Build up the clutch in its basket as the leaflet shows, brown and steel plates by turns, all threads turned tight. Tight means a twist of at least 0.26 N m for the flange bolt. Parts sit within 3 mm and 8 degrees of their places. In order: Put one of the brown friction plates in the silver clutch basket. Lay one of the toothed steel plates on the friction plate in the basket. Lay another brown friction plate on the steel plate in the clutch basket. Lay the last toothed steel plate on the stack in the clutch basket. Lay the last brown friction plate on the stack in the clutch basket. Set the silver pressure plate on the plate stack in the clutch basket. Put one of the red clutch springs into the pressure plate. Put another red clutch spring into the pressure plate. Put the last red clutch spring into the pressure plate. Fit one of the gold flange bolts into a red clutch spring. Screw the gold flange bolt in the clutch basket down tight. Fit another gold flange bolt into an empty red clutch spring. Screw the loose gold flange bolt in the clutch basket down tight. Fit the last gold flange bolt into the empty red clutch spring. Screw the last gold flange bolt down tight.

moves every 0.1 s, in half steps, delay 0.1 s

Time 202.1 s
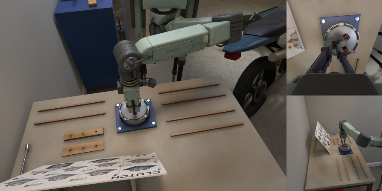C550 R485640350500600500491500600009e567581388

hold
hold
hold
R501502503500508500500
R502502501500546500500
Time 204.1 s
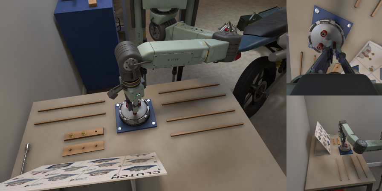C550 R485640350500600500532500405006e568596382

R499502502501616498500e499492502
R499502502500614500500
R499502502500614500500e500500500
R499502502500612500500
R499502502500612500500e498502499
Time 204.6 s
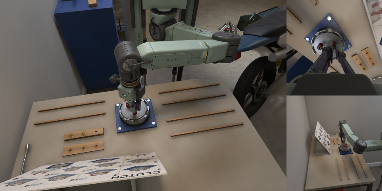C550 R484640350500600500442500419006e567596382

R501502503500614500500e499494502
R501502503500614500500
R501502503500612500500e500500500
R501502503500612500500e499494502
R501502503500604500511
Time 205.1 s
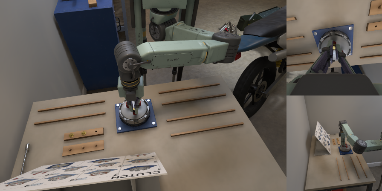C550 R484640350499600500400499509006e567596382

R501502503500566500500
R500502500500528500500
R500502500
R501502498501492498500
R501500498501450498500
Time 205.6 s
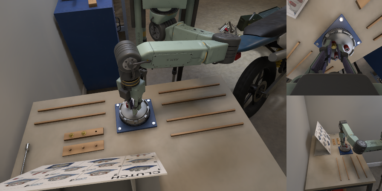C550 R484640350500600500417500556017e567597382

R501498498500404500500
R501496498500382500500
R500498500500380500500
R499500497500378500500e498454518
R501500498498378499500e499462516
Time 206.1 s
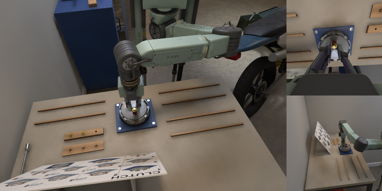C550 R484640350500600500402500481018e567590384

R501498498498378499500e501488506
R500500500500380500500e502500501
R501500498500382500500e503504499
R503500499500380500500e503500502
R502500501500380500500e503504499
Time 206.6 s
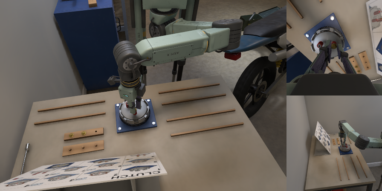C550 R485640350500600500473500404018e567586386

R502500501500380500500e502500501
R500500500500378500500e503504499
R502500501500382500500
R501500503500378500500e502500501
R501500503498378499500e501498503
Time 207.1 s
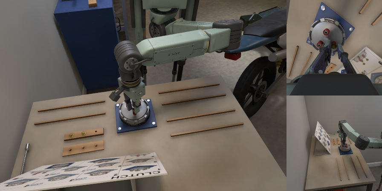C550 R485640350500600500574501433018e567585386

R500502500500378500500e499508497
R500500500500380500500e499496502
R499500502500378500500e498504496
R499500502500380500500e499494502
R499500502500380500500e499506497
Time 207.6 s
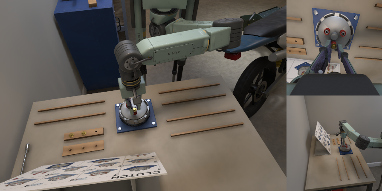C550 R485640350500600500593500536018e568586386

R499500502500378500500e499496502
R497500501500378500500
R500500500500388500500e498488503
R500500500500428500500e502514494
R500502500500472500500
